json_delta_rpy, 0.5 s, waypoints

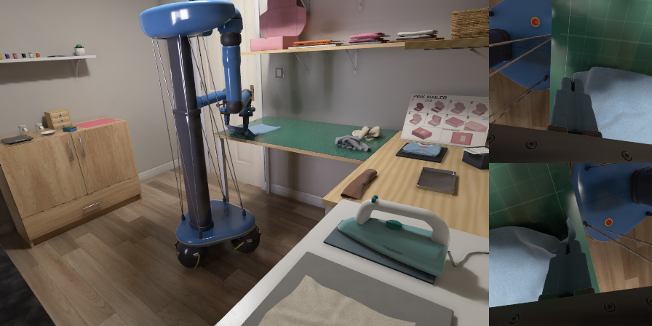R 323 -75 883, -10 1 -99, -99 8 10, 3. L 332 119 882, -10 1 -100, 99 -8 -10, 2. Base. Camera -1194 -1401 1380, 70 62 -36, 65 -76 -6

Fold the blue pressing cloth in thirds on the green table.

{"right": {"position": {"x": 49.6, "y": -5.7, "z": 28.6}, "rotation": {"roll": -0.4, "pitch": -2.6, "yaw": 0.0}, "grip": 0.05}, "left": {"position": {"x": 51.0, "y": -5.5, "z": 29.3}, "rotation": {"roll": -0.1, "pitch": -2.3, "yaw": 0.0}}, "base": {"forward": 0.0, "left": 0.1, "turn_left": 0.0}}
